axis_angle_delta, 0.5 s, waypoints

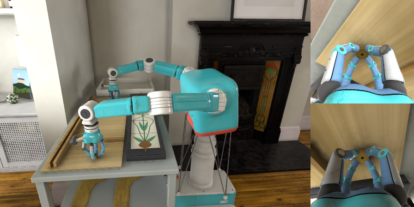R 637 -346 29, 1 0 -100, -85 -52 -1, 22, tips 0 -17 123, 17 0 123, 0 18 123, -18 0 123. L 632 377 29, 0 0 -100, 100 3 0, 21, tips 0 17 123, 17 0 122, 0 -17 122, -17 0 122. Base. Camera 415 1133 562, -6 -93 -36, -100 7 0

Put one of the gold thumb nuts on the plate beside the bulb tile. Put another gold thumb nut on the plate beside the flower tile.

right position: -1.7 -0.8 3.8; rotation: 0.00 0.01 1.00 12.9; gripper: 0.7; thumb: 0.0 1.3 -0.6; index: -1.6 0.0 -0.8; middle: 0.0 -1.8 -0.9; ring: 1.8 0.0 -0.9
left position: -2.3 0.0 3.9; rotation: 0.00 0.01 1.00 11.9; gripper: 0.6; thumb: 0.0 -1.6 -0.9; index: -2.2 0.0 -1.3; middle: 0.0 2.3 -1.4; ring: 2.2 0.0 -1.3
base: 0.0 0.0 0.0
